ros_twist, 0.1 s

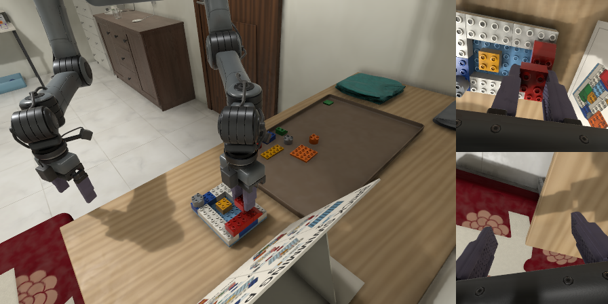R 484 -180 79, 0 0 -100, 50 87 -1, 94. L 594 255 86, -1 0 -100, 83 56 -1, 30. Base. Camera 1018 210 560, -79 3 -61, 10 99 -7

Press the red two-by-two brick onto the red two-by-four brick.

right_twist: {linear: {x: 0.000, y: 0.000, z: 0.000}, angular: {x: 0.00, y: 0.00, z: 0.00}}
right_gripper: {position: 0.094}
left_twist: {linear: {x: 0.028, y: -0.002, z: -0.021}, angular: {x: 0.04, y: -0.01, z: -0.02}}
left_gripper: {position: 0.022}
cmd_vel: {linear: {x: 0.000, y: 0.000}, angular: {z: 0.00}}
